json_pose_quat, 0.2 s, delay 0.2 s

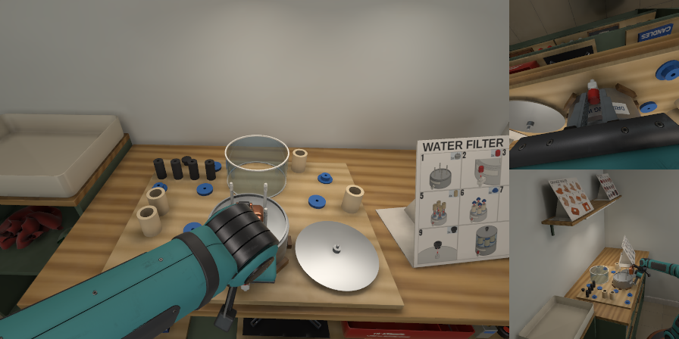R 356 -378 74, 33 -9 -94, 26 97 0, 21. Camera 65 -326 573, 77 -19 -61, -23 -97 1
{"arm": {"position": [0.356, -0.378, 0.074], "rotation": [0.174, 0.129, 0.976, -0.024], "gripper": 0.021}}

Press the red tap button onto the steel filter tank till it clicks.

{"arm": {"position": [0.358, -0.378, 0.057], "rotation": [0.172, 0.129, 0.976, -0.023], "gripper": 0.010}}
